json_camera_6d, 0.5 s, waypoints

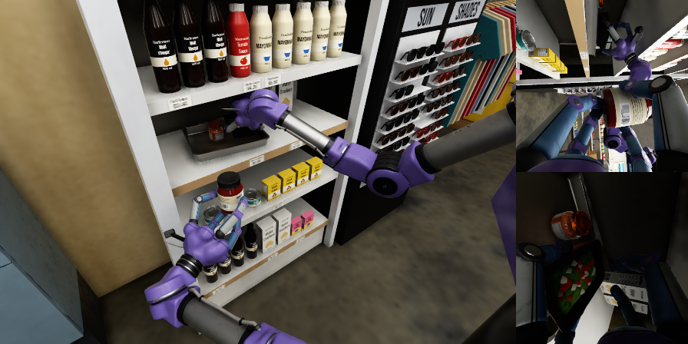R -66 -235 1027, -31 -15 94, 67 -74 11, 100, tips 0 -82 179, 38 0 173, 0 37 173, -59 11 178. L -75 99 734, 45 -64 62, -69 -69 -21, 46, tips 0 56 178, 9 0 176, -2 -10 177, -57 -1 178. Camera 1446, -2 -81 -59
{"right": {"position": [-0.066, -0.235, 1.027], "rotation": [-0.675, -0.662, -0.327, 0.669, -0.736, 0.109], "gripper": 0.100, "thumb": [0.000, -0.082, 0.179], "index": [0.038, 0.000, 0.173], "middle": [0.000, 0.037, 0.173], "ring": [-0.059, 0.011, 0.178]}, "left": {"position": [-0.075, 0.099, 0.734], "rotation": [-0.565, 0.333, 0.755, -0.691, -0.692, -0.212], "gripper": 0.046, "thumb": [0.000, 0.056, 0.178], "index": [0.009, 0.000, 0.176], "middle": [-0.002, -0.010, 0.177], "ring": [-0.057, -0.001, 0.178]}}

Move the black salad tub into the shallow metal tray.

{"right": {"position": [-0.065, -0.209, 1.046], "rotation": [-0.637, -0.700, -0.324, 0.702, -0.700, 0.131], "gripper": 0.085, "thumb": [0.001, -0.061, 0.178], "index": [0.038, 0.000, 0.173], "middle": [0.000, 0.037, 0.173], "ring": [-0.039, -0.012, 0.174]}, "left": {"position": [-0.075, 0.098, 0.733], "rotation": [-0.565, 0.333, 0.755, -0.691, -0.691, -0.212], "gripper": 0.032, "thumb": [0.000, 0.032, 0.170], "index": [-0.018, -0.001, 0.156], "middle": [0.000, 0.017, 0.156], "ring": [-0.026, 0.012, 0.168]}}
